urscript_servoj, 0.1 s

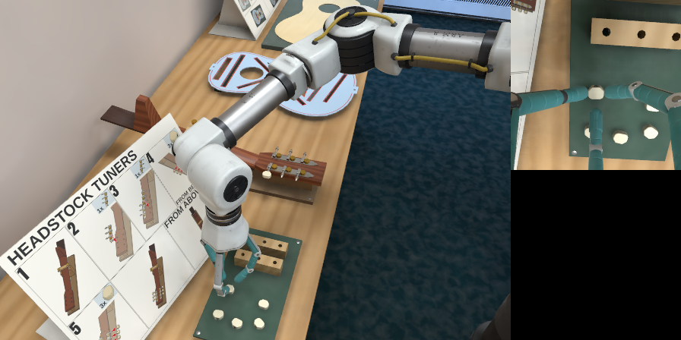R joints 82 16 -102 79 -95 74 85, 515 43 881, 0 0 -100, -94 35 0, 21, tips 0 -17 199, 15 9 200, -15 8 199. Torso joints 440. Base. Camera 274 485 1668, 28 -67 -69, -92 -38 0
servoj([1.4394, 0.2845, -1.7821, 1.3847, -1.6598, 1.2994, 1.4854])
rq_move(224)
set_thumb([0.000, -0.017, 0.199])
set_index([0.015, 0.009, 0.200])
set_middle([-0.015, 0.008, 0.199])
set_torso([0.440])
set_base([0.000, 0.000, 0.0000])

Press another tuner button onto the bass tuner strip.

servoj([1.4093, 0.2684, -1.7982, 1.3556, -1.6841, 1.2739, 1.4737])
set_thumb([0.000, -0.016, 0.199])
set_index([0.015, 0.009, 0.199])
set_base([0.000, 0.000, -0.0001])
